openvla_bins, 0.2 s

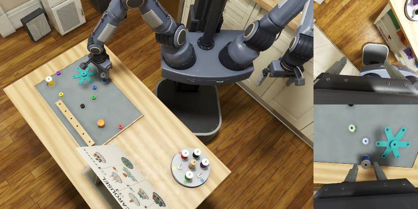R -265 -155 1310, -4 45 89, -76 -59 26, 45. L 472 -88 1068, -5 45 89, -100 -1 -5, 110. Base. Camera 1185, 5 -45 -89

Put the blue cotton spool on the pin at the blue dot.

127 133 139 128 128 128 104 128 128 128 128 128 128 255 128 128 128
